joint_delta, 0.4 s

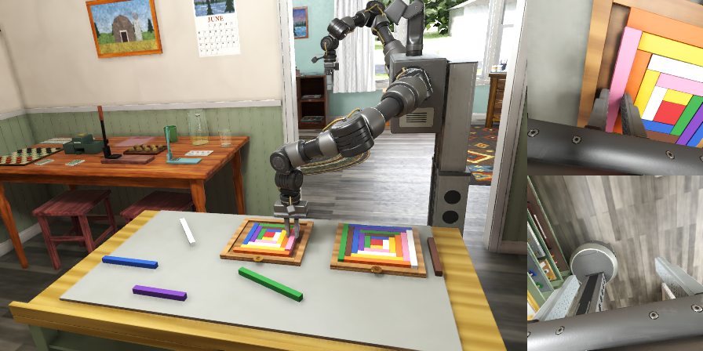R joints -24 139 38 123 -66 38 157, 414 -349 437, 0 0 -100, 0 -100 0, 110. L joints 67 63 -89 85 -70 -9 20, 459 516 53, 0 0 -100, 100 1 0, 18. Torso joints 780. Base. Camera 195 1639 711, 28 -89 -35, -96 -27 -8

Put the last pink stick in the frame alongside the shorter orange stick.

L499499499496502500493510 B500500500
